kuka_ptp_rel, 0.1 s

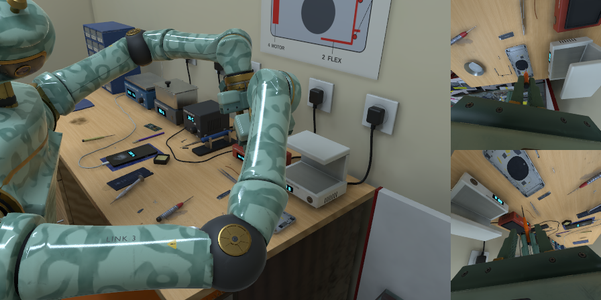R joints 100 15 -59 82 117 -96 3, 612 46 163, 10 60 -79, -99 4 -10, 36. L joints 129 30 -99 85 -91 88 114, 616 91 158, 8 -33 -94, 99 -2 10, 10. Torso joints 144. Base. Camera 346 -630 529, 24 85 -46, 96 -28 -2

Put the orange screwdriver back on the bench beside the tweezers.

R: PTP_REL {A1 -0.03, A2 -0.14, A3 -0.02, A4 -0.20, A5 -0.10, A6 0.06, A7 -0.12}
L: GRIP(0.0)
